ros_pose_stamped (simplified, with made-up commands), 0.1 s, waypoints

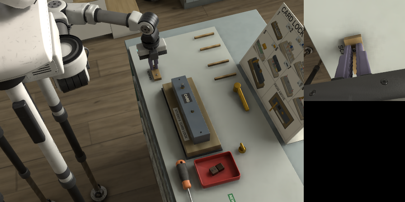R 542 196 888, -1 0 -100, 100 0 -1, 8. Base. Camera 374 -911 2013, 8 64 -77, 97 -24 -10
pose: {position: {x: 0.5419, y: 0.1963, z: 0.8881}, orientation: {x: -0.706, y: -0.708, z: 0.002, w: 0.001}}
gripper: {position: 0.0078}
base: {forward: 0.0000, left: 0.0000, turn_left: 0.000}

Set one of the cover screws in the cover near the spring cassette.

pose: {position: {x: 0.5419, y: 0.1963, z: 0.9115}, orientation: {x: -0.709, y: -0.705, z: 0.001, w: 0.002}}
gripper: {position: 0.0000}
base: {forward: -0.0005, left: -0.0001, turn_left: 0.000}
